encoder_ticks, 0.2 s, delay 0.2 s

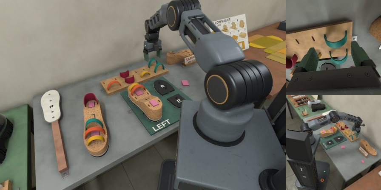R joints 58 65 53 0 63 -12, 380 -520 92, -1 1 -100, -72 -69 0, 82. Torso joints 588. Base. Camera 203 361 555, 21 -72 -66, -97 -24 -5
2712,2783,2649,2048,2769,1910,82,588,0,0,2048

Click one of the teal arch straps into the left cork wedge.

2718,2813,2595,2047,2789,1905,82,588,0,0,2048
